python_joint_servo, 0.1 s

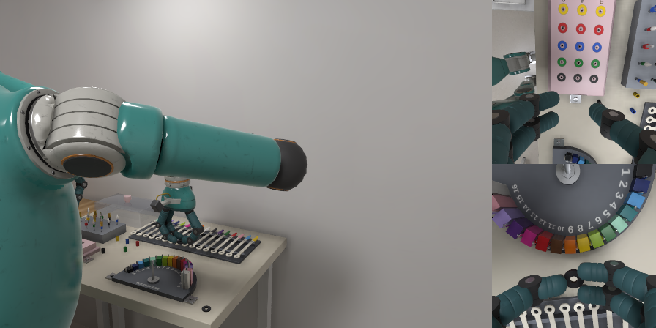R joints 60 61 -59 120 74 -90 -6, 373 -205 63, 1 -2 -100, 24 97 -2, 8, tips 0 -15 130, 12 11 130, -12 10 131. L joints 101 51 -88 125 -87 75 84, 331 79 143, 0 1 -100, 99 -16 0, 29, tips 0 24 146, 12 -22 147, -12 -22 147. Torso joints 483. Base. Camera -436 -586 474, 94 25 -23, 26 -96 1
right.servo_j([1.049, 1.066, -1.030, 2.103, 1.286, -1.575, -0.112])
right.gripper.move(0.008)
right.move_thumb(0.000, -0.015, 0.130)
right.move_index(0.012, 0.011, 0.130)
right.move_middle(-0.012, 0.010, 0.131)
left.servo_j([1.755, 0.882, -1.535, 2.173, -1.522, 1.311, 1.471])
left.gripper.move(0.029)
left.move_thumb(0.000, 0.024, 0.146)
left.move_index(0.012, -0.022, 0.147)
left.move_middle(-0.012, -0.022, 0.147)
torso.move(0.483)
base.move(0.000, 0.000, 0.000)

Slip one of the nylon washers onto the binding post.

right.servo_j([1.022, 1.086, -1.023, 2.299, 1.295, -1.615, 0.052])
right.gripper.move(0.000)
right.move_thumb(0.000, -0.012, 0.128)
right.move_index(0.012, 0.009, 0.129)
right.move_middle(-0.012, 0.007, 0.129)
left.move_thumb(0.000, 0.024, 0.145)
